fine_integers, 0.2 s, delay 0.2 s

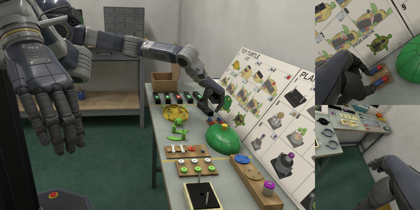R 494 -316 245, 0 0 -100, 89 -45 0, 96, tips 15 -12 123, 21 106 124, 4 106 125, -13 107 122, -28 104 102. L 697 294 62, 0 0 -100, -91 -42 0, 11, tips 15 -29 124, 15 -65 125, 6 -43 75, -10 -40 66, -22 -39 60. Camera 755 -599 436, -28 88 -38, 95 32 3
49401,-31578,24457,26763,16432,-38,9600,1496,-1202,12307,2111,10564,12424,395,10632,12533,-1254,10667,12163,-2814,10436,10223,69741,29403,6189,26492,-16874,12,1065,1531,-2864,12446,1519,-6523,12526,628,-4336,7451,-1003,-3999,6633,-2156,-3903,6012

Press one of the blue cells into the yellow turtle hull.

49405,-31570,24469,26767,16433,-44,9600,1492,-1200,12307,2112,10562,12425,393,10631,12533,-1256,10666,12164,-2815,10434,10224,69975,29017,4150,26499,-16881,38,1081,1521,-2874,12446,1539,-6590,12545,622,-4331,7454,-1007,-3999,6639,-2131,-3905,6021
